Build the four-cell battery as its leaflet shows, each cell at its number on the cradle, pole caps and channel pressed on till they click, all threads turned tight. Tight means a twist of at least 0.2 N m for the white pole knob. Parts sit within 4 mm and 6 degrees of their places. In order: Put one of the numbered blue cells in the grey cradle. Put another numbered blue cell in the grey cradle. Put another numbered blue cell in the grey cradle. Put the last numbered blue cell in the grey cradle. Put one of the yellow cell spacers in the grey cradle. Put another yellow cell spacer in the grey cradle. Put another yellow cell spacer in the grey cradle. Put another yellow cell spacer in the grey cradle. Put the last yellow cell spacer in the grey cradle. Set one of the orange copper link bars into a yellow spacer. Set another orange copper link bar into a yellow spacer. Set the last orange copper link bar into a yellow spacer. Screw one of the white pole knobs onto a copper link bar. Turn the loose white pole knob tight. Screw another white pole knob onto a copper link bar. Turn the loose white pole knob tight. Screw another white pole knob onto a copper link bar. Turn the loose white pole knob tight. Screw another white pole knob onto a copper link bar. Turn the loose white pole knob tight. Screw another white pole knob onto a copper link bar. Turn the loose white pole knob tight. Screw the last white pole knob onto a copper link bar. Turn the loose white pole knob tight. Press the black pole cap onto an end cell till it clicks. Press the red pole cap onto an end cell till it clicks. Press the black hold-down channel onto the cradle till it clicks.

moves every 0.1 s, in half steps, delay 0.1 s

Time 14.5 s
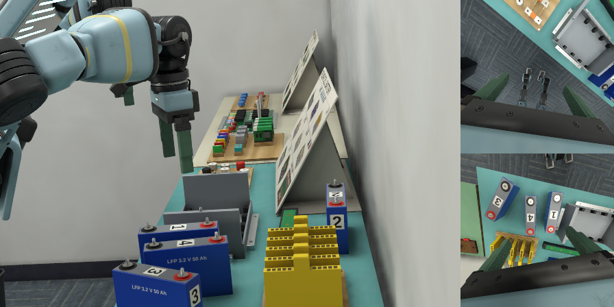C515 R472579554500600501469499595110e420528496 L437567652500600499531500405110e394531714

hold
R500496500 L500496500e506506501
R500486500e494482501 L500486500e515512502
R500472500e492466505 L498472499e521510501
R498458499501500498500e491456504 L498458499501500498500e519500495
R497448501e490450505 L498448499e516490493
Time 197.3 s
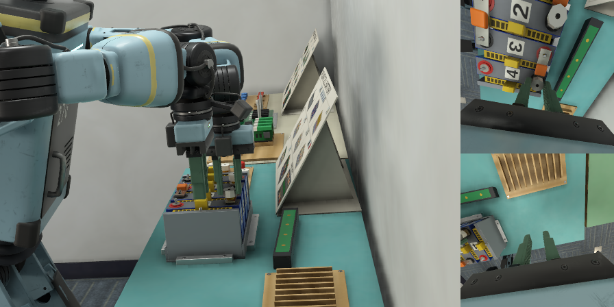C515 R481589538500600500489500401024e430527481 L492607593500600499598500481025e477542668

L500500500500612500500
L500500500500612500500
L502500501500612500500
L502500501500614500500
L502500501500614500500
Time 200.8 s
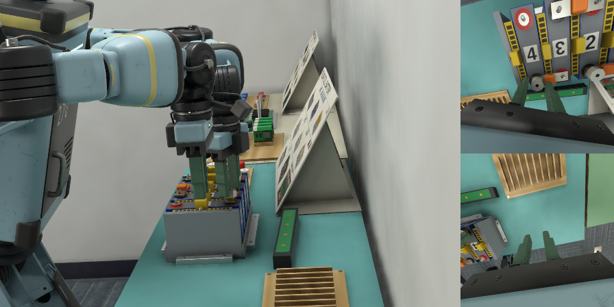C515 R481589538500600500489500401024e430527481 L492607593499600499541501591033e477543669

L500500500500390500500
L500500500500390500500
L500500500500394500481
L500500500500428500500
L500500500502466501500
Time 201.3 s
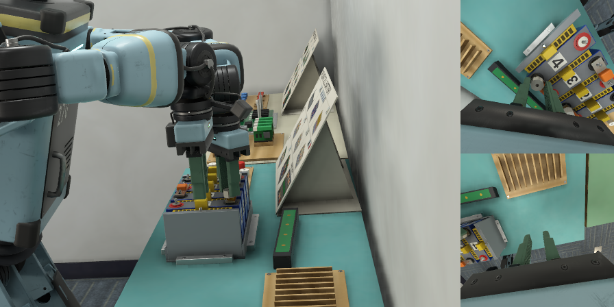C515 R481589538500600500489500401024e430527481 L492607593500600499447501585026e477543669

hold
L500500500500498500500
hold
hold
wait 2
L500502500500540500500
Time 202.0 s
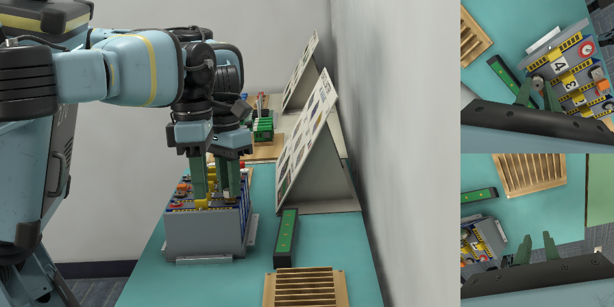C515 R481589538500600500489500401024e430527481 L492607593500600499440501580025e477544669

L500502500500582500500
L500502500500598500500
L500502500500598500500
L500502500500598500500
L500502500500600500500
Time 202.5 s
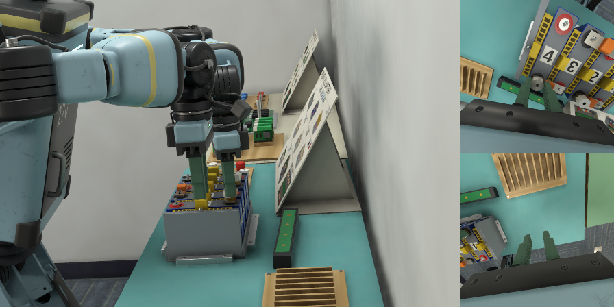C515 R481589538500600500489500401024e430527481 L492607593499600499501501600025e477543669

L500502500500598500500
L500500500500598500500
L500502500500600500500
L500502500500600500500
L500500500500598500500
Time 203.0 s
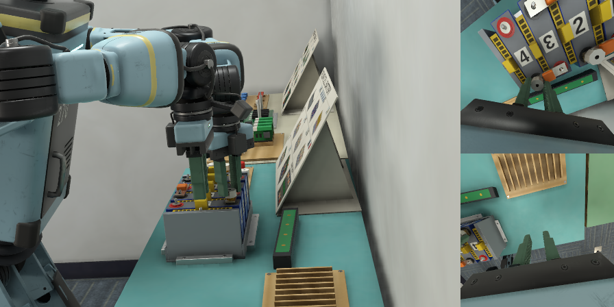C515 R481589538500600500489500401024e430527481 L492607593499600499580501560025e477543668

L500500500500598500500
L500500500500600500500
L500502500498598499500
L500502500498598499500
L500502500500596500500
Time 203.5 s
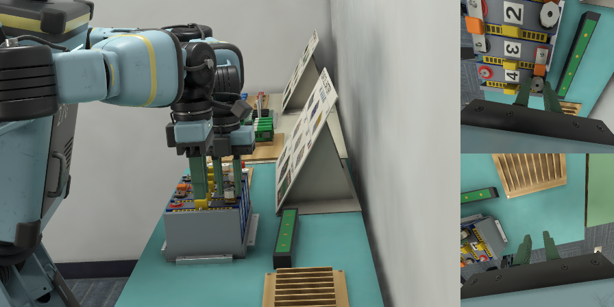C515 R481589538500600500489500401024e430527481 L492607593499600499596500473025e477542668

L502502501500580500500
L502500501500560500500
L502500501500552500500
L502500501500550500500
L500500500500552500500
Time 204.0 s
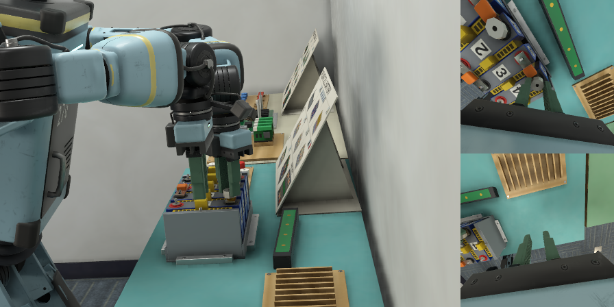C515 R481589538500600500489500401024e430527481 L492607593499600500558500418025e477542668

L500500500500550500500
L502500501500550500500
L502500501500552500500
L502500501500552500500
L502500501500548500500
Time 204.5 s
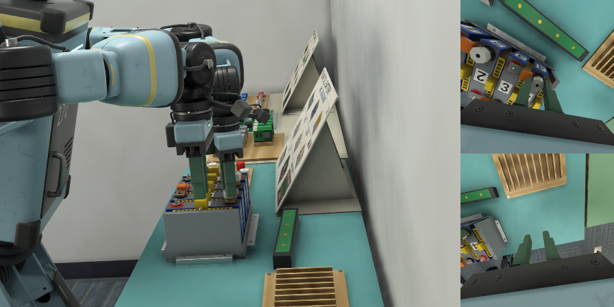C515 R481589538500600500489500401024e430527481 L492607593499600500514500401025e477542668

L500500500500538500500
L500500500500528500500
L500500500500520500500
L500500500500518500500
L500500500500518500500
